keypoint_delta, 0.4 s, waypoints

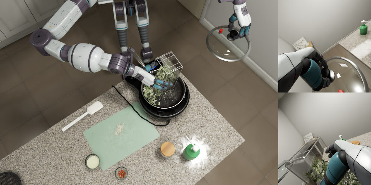R 119 1076 600, 75 51 41, 47 2 -88, 119, tips 21 -15 151, 29 131 153, 5 119 156. L 528 1026 840, 1 100 0, -56 1 83, 32, tips 21 -29 153, 34 -82 154, 9 -81 154. Base. Camera 2250, 0 91 42, 100 0 0

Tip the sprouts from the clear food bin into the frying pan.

R516505454513488492500487515t502527505i499475506m501483499 L499497500509500489493500513t503470491i497519494m499514494 B500500500
